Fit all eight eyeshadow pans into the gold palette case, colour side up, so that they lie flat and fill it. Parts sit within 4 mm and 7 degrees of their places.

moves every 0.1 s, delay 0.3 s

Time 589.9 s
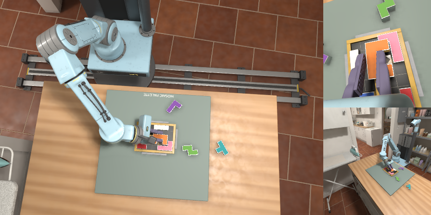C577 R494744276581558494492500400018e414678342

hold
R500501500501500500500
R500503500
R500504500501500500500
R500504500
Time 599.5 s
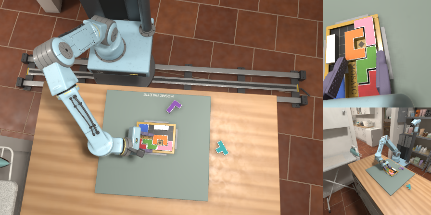C577 R486745265582556494492501400050e410684335

R552494487498520495500e524502495
R552496489498521496500
R551498493499521497500
R551500497499522499500
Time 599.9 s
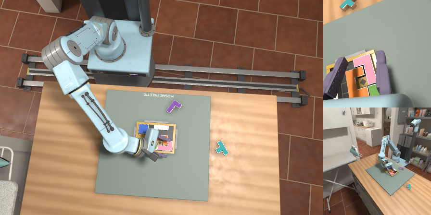C577 R502740260583551477473501404050e418683334

R549502501500523501500
R546504506501523502500e544505502
R545506510502523503500e548507505
R539511513504522504500e550508508
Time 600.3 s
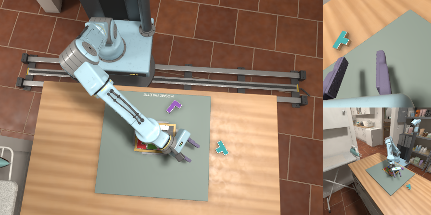C577 R527740256571547448441501420050e436685332

R533513515505519504500
R521516512504514503500
R512516508502508502500
R505509504
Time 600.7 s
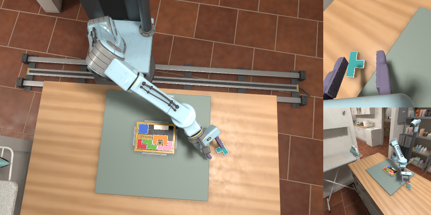C577 R545743260549553430418501443050e456688335

hold
hold
hold
R499505499500500500496
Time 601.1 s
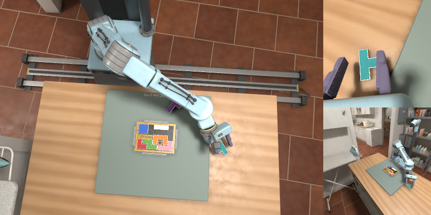C577 R550748263540556427412500452050e462690336

R499509499
R499512499
R500510500
R500508500
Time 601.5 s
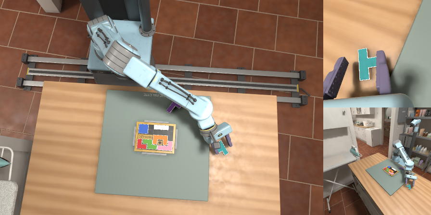C577 R550750263540556427412500452046e462691335

R500505500
hold
R500501500
hold
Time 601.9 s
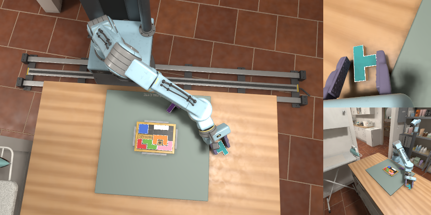C577 R550753263540556427412500452046e463692334

hold
R500500500501500500481
hold
hold
hold
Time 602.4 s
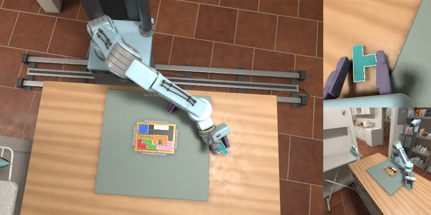C577 R550754263540556427412500452046e463692334

hold
hold
R501497500
R500491500
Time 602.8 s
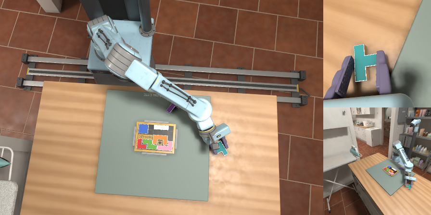C577 R550754263540556428412500452038e463692334

R498483502500501500500
R493476503499503500500
R483475506500506500500
R468478510500510500500
R458485513500512500500e480475521
